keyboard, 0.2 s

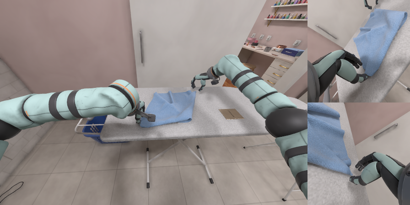R 268 328 535, 9 99 12, -67 -4 75, 27, tips 13 19 105, 18 59 105, 3 59 105. L -51 325 285, 0 100 1, -14 1 -99, 28, tips 13 -19 104, 18 -59 105, 4 -59 105. Camera 1248, 1 64 77, 100 -2 0

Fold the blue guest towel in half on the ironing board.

R> d2 f4 w2 i2 q4 l2 L> a7 f2 s1 q1
